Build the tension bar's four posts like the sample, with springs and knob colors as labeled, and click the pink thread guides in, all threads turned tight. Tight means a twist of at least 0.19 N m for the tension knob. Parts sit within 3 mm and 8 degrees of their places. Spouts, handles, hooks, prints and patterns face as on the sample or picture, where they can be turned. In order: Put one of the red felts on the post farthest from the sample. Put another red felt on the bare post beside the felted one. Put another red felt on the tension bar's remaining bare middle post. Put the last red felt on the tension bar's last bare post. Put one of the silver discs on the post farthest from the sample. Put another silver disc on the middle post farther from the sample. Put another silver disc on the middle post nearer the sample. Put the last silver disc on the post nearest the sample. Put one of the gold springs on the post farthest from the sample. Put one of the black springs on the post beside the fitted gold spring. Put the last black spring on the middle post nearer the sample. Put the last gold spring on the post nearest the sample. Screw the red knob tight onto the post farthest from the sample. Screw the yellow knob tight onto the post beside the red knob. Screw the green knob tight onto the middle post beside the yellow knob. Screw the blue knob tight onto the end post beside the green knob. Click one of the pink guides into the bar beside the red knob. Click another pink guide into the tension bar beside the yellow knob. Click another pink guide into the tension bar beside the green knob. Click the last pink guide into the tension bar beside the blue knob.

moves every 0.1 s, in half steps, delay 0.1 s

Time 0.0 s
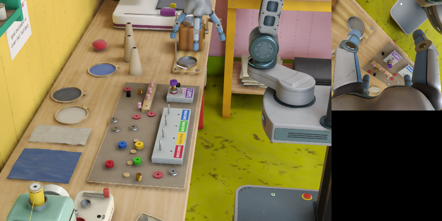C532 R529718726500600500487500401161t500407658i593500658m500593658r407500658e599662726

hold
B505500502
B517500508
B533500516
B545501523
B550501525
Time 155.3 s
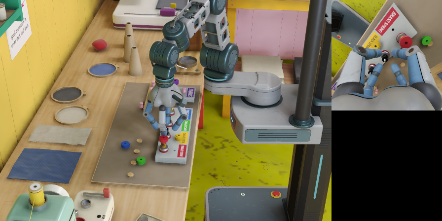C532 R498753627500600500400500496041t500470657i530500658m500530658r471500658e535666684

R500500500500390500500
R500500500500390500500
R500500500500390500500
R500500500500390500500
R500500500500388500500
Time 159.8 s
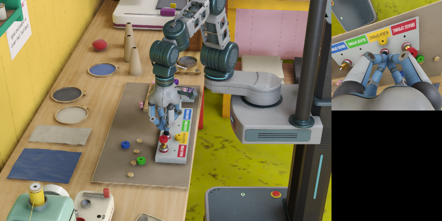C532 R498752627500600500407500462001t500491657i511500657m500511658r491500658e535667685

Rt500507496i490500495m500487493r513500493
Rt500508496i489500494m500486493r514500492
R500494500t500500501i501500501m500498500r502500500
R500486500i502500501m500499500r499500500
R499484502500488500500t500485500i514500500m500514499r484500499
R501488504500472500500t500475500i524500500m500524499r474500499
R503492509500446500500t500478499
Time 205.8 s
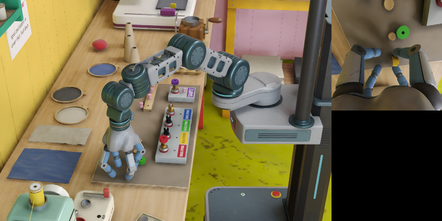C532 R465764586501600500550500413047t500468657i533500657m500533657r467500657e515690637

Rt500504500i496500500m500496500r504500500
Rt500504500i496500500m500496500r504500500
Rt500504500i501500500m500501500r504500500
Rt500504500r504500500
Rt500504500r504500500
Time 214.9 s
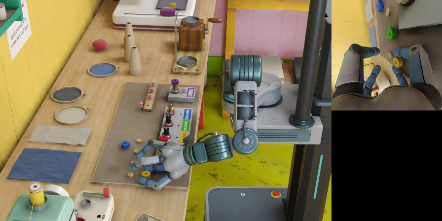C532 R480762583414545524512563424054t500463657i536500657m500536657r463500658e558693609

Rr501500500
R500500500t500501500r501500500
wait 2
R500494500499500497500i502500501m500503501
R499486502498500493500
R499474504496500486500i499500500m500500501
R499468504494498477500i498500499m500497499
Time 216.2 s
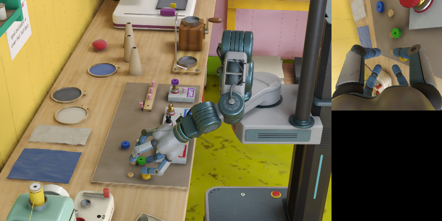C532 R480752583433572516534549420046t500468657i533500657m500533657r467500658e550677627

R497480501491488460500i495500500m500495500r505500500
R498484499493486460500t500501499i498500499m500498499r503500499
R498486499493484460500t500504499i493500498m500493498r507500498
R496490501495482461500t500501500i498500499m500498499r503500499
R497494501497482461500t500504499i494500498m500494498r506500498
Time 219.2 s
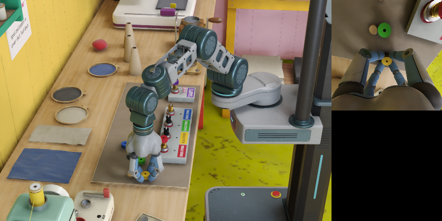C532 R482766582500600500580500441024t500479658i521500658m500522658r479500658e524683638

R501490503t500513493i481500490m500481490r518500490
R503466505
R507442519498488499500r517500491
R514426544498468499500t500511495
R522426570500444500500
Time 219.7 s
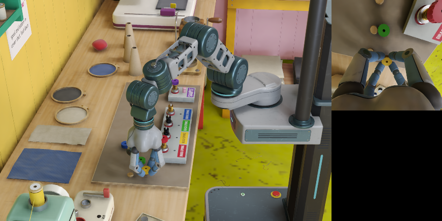C532 R484758584500600500584499446021t500480657i520500657m500520657r480500657e526678643

R531442589500426500500
R536462599500416500500
R537478605503412499500
R538490608503410499500
R538500608503410499500
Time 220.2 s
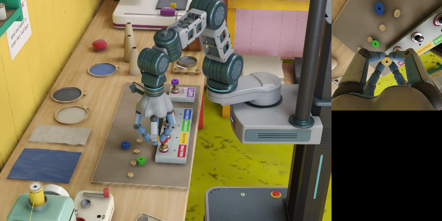C532 R492746609500600500599500513021t500480657i520500657m500520657r480500657e535666669

R533508598501418498500
R526516577501434498500
R517516547501456498500
R508508521502480501500
hold
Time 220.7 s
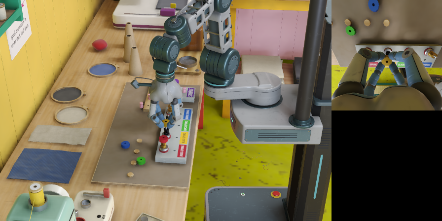C532 R499749629500600500575500566021t500480657i520500657m500520657r480500657e540663684

R500500500501500498500
hold
R498500499500500500500
hold
hold
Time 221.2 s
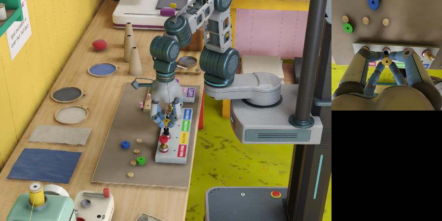C532 R499749629500600500574500567021t500480657i520500657m500520657r480500657e540663684

R500486500500506500500
R500478500500514500500
R498494499500516500500
R498516499500514500500
R498518499500508500500
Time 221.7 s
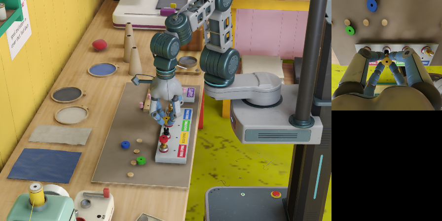C532 R499748629500600500580500560021t500480657i520500657m500520657r480500657e540663684

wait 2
R500500500
hold
R500502500
R500506500
R500508500
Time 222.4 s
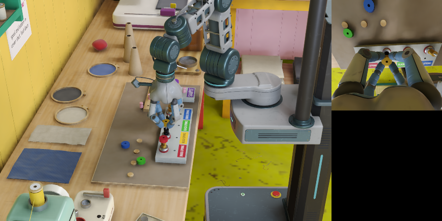C532 R498750628500600500581500558021t500480657i520500657m500520657r480500657e540663683

R500510500
R500510500
R502510501
R502508501t500510495i483501491m500481490r517501490
hold
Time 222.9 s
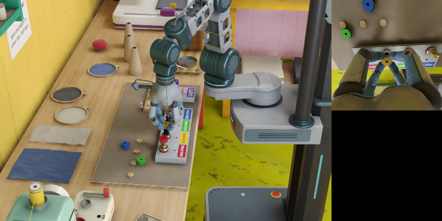C532 R499752629500600500581500558021t500480657i520500657m500520657r480500657e539663683

Ri482501491r517501491
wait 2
R501500498500526500500t500510496i483501492m501483492r516501492
R501500498500556500500i484501492r515501492
R501500498500584500500t500509496i484501492m501484492r515501492
R500500500500602500500i484501492r515501493
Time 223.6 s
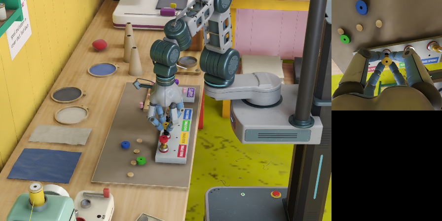C532 R499752629500600500594500534021t500480657i520500657m500520657r480500656e540663682

R500500500500612500500i485501492m501484492r514501493
R501500498500616500500i485501492r514501493
R501500498500616500500
R501500498499614502500
R501500498499614502500t500509496i485501493m501485492r514501493
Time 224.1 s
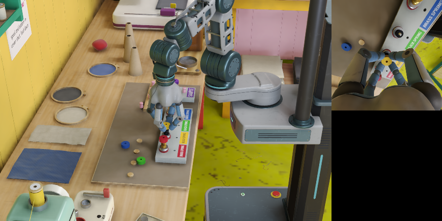C532 R499752629500600500578500438021t500480657i520500657m500520657r480500657e542663680

R501500498500614500500
R500500500500614500500
R500500500500614500500
R500500500500614500500
R500502500500614500500
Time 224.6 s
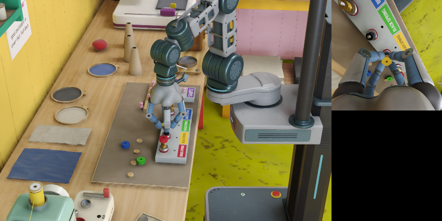C532 R499752628500600500486500401021t500480657i520500657m500520657r480500657e545662678

R501500498500614500500
R501500498500614500500
R500502500500614500500
R500500500500614500500
R500500500500614500500e509498490
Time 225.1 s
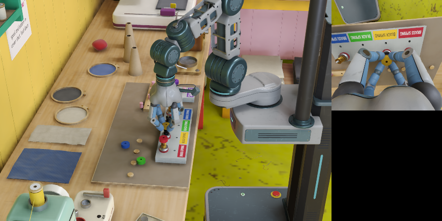C532 R499752628500600500407500463021t500480657i520500657m500520657r480500657e549662674

R500502500500614500500
R500502500500614500500
R501500498500616500500
R500500500500614500500
R500502500500614500500
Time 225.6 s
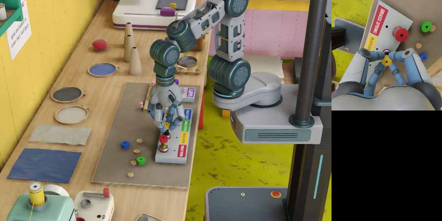C532 R498752628500600500421500562021t500480657i520500657m500520657r480500657e552662670

R501502498500614500500
R501500498502614501500
R501500498502614501500
R501502498500614500500
R500502500499614502500
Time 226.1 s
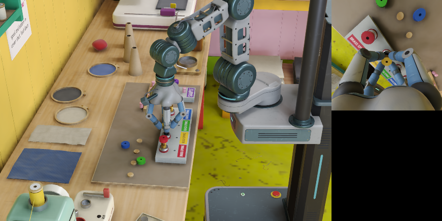C532 R498753628500600500514500599021t500480657i520500657m500520657r480500657e555662665

R501502498500606500500
R501502498500568500500
R501500498500526500500
hold
hold
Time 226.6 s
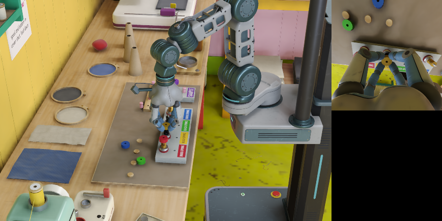C532 R498753629500600500569500572021t500480657i520500657m500520657r480500656e557662662

Rt500506498i489501495m501488495r511501495
R501502498500496500500t500502499i496500498m500496498r504500498
R501502498500476500500t500499500i501500500m500501500r499500500
R500502500500448500500t500497500i503500500m500503500r497500500
R500502500500418500500t500495500i505500500m500505500r495500500
R500500500500396500500t500492500i508500500m500508500r491500500
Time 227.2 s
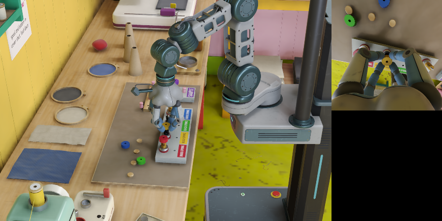C532 R499753628500600500549500587026t500478657i523500657m500523657r478500657e556662664

R500500500500388500500r494500501
R500500500500386500500i504500500m500504500
R500500500500386500500t500499500i501500500
R499498502500386500500
R499498502500386500500
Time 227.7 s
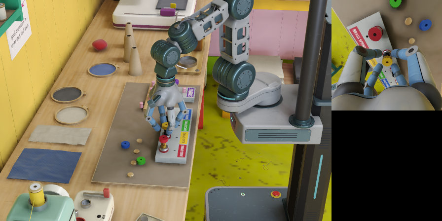C532 R499753628500600500451500587040t500470657i530500657m500530657r471500658e553662669

R500500500500386500500
R500500500501386498500
R500500500501386498500
R498500499500386500500
R500500500500386500500
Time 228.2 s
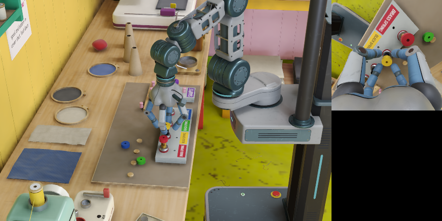C532 R499753628500600500400500501040t500470657i530500657m500530657r471500658e549662673

R500500500500386500500
R500500500501386498500
R499500502501386498500
R500500500500386500500
R500500500498386499500
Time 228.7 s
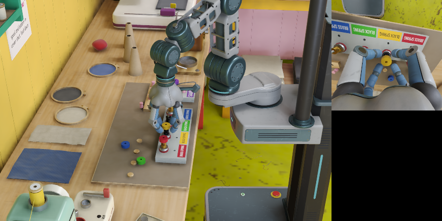C532 R499753628500600500449500414040t500470657i530500657m500530657r471500658e545662677

R500500500500386500500
R499500502500386500500
R500500500500386500500
R500500500500386500500
R500500500500386500500
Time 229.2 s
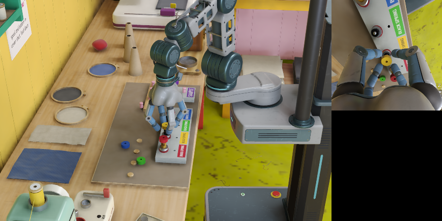C532 R498753628500600500549500413040t500470657i530500657m500530657r471500658e542662680

R500500500500386500500
R500498500500386500500t500505500i495500500m500496500r505500500
R500500500500386500500
R500500500500386500500t500505500i495500500m500496500r505500500
R499500502500386500500t500505500i495500500m500496500r505500500
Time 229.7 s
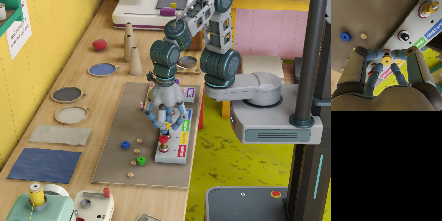C532 R499753628500600500600500498033t500475657i526500657m500527657r475500658e539663682

R499500502500394500500t500505500i495500500m500496500r505500500
R500500500500432500500t500505500i495500500m500496500r505500500
R502500501498478499500t500503500i495500500m500496500r503500500
R502500501498520499500t500501499i499500499m500499500r502500499
R500500500500550500500t500505498i492500497m500495498r507500497
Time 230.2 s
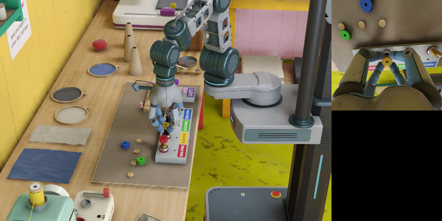C532 R498753628500600500584500554024t500479658i522500658m500522658r479500658e539663683

R500500500500580500500t500509496i487500494m500489495r513500494
R500500500500602500500t500511495i483500492m500486493r516500492
R502500501500612500500m500486493
R502500501500614500500i484500492
R502498501500614500500m500487494
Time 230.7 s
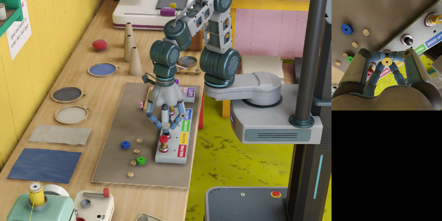C532 R498753628500600500597500475021t500480657i521500658m500521657r480500657e541663682

R503498499501614498500
R501500498501614498500
R501500498500614500500
R501498498500614500500
R501498498500614500500
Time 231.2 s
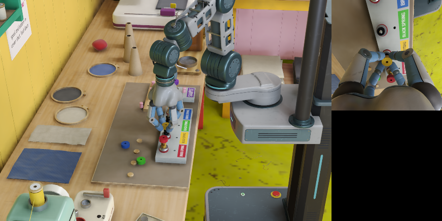C532 R498753629500600500527500404021t500480657i520500658m500521657r480500657e543662680

R501500498500614500500
R501500498500614500500
R501498498500614500500
R501498498500614500500
R501500498500614500500
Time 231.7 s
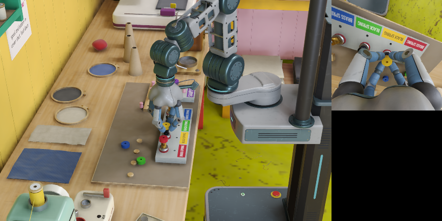C532 R499753629500600500430500428021t500481657i520500658m500521657r480500657e546662677

R501500498500614500500
R499500497500614500500
R499500497500614500500
R499500497499614502500
R499500497499614502500
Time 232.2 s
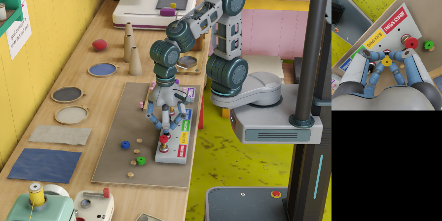C532 R499753629500600500403500524021t500481657i520500657m500521657r480500657e550662672

R498498499500616500500
R498500499500616500500
R500500500500614500500
R500500500499614502500
R500500500500614500500
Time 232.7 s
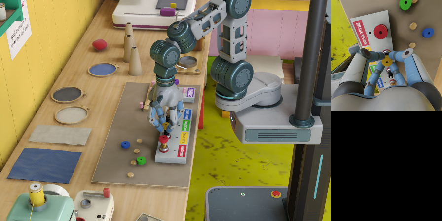C532 R499753628500600500472500596021t500481657i520500657m500521657r480500657e554662667

R500500500500614500500
R500500500502614501500
R500500500502606501500
R500500500500568500500
R500500500500526500500
